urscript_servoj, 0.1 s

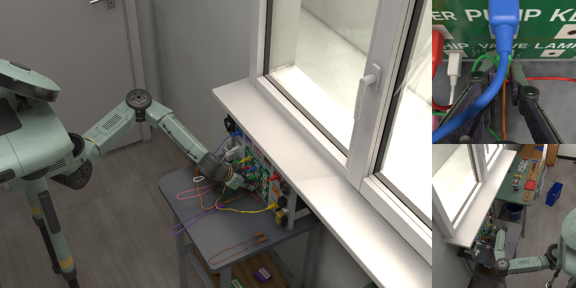R joints -29 96 100 111 -50 -72 -87, 808 -213 804, 66 -5 -75, -8 -100 0, 11. Torso joints 612. Base. Camera -64 -1390 2361, 39 63 -68, 84 -54 -1
servoj([-0.5045, 1.6731, 1.7495, 1.9312, -0.8698, -1.2627, -1.5218])
rq_move(231)
set_torso([0.612])
set_base([0.000, 0.000, 0.0000])

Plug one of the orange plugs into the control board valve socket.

servoj([-0.5121, 1.6724, 1.7478, 1.9579, -0.8629, -1.2762, -1.5362])
rq_move(255)
set_base([0.000, 0.000, -0.0001])
